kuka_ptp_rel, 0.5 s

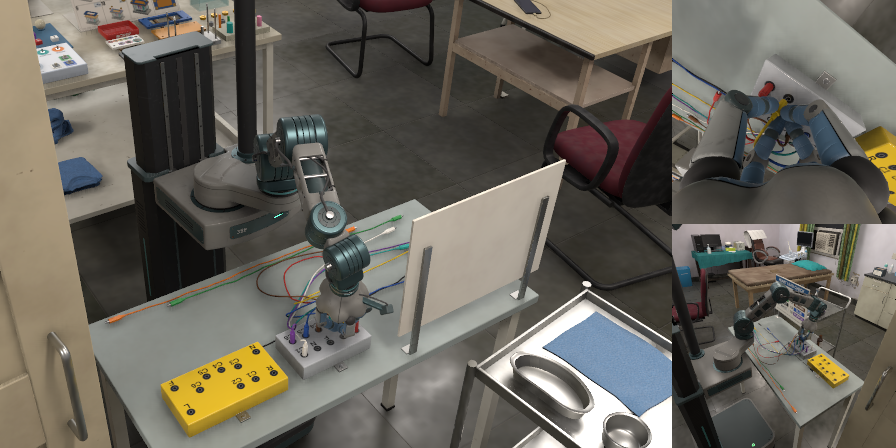R joints -27 51 43 77 -20 76 103, 586 -38 78, -23 19 -95, -33 -94 -11, 15, tips 0 -23 158, 7 0 156, 0 11 158, -8 0 157. Torso joints 579. Base. Camera 1520 -892 1289, -60 53 -60, 63 77 5

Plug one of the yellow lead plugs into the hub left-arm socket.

PTP_REL {A1 1.31, A2 -0.85, A3 -0.72, A4 -0.89, A5 -1.97, A6 1.60, A7 1.61}
GRIP(0.0)
